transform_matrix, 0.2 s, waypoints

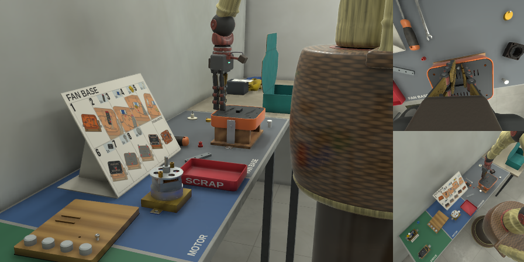R 546 -260 121, 0 1 -100, 2 -100 -1, 15. Base. Camera -88 995 414, 49 -83 -27, -86 -51 0
matrix: 1.000 0.019 0.002 0.546 0.019 -1.000 0.006 -0.260 0.002 -0.006 -1.000 0.121; gripper: 0.015
base: 0.000 0.000 0.000

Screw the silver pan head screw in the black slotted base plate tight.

matrix: 0.665 0.747 0.002 0.545 0.747 -0.665 0.003 -0.258 0.004 -0.001 -1.000 0.121
base: 0.000 -0.001 0.000
